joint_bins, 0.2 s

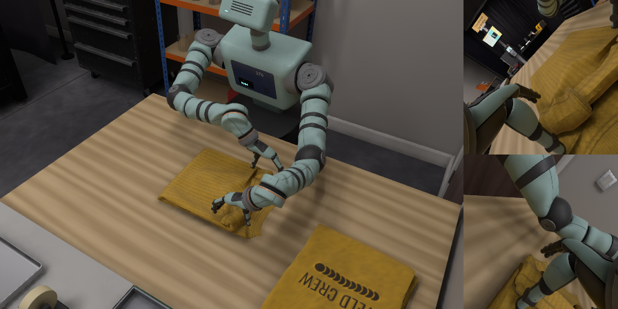R joints 99 5 -56 74 100 -74 8, 445 254 53, -1 9 -100, -10 99 9, 81, tips 12 -10 103, 18 89 104, 3 89 105. L joints 74 40 2 56 123 -131 -19, 659 276 49, 1 -11 -99, -17 98 -11, 81, tips 12 10 103, 18 -89 104, 3 -90 105. Torso joints 111. Base. Camera 1281 724 923, -62 -45 -65, -59 81 1

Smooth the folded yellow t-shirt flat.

124 129 127 130 125 131 126 255 128 128 128 128 128 128 128 128 128 125 127 125 135 121 131 133 255 128 128 128 128 128 128 128 128 128 128 128 128 128
